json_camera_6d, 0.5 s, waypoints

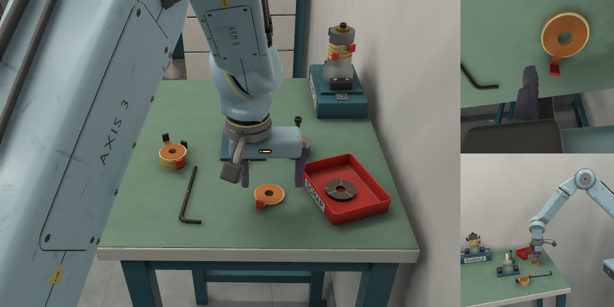R 30 40 707, 4 80 59, 100 -1 -6, 72. Camera 504, -4 -80 -60
{"arm": {"position": [0.030, 0.040, 0.707], "rotation": [0.043, -0.594, 0.803, 0.998, -0.008, -0.060], "gripper": 0.072}}

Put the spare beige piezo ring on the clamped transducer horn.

{"arm": {"position": [0.037, 0.051, 0.730], "rotation": [0.037, -0.588, 0.808, 0.999, -0.010, -0.054], "gripper": 0.060}}
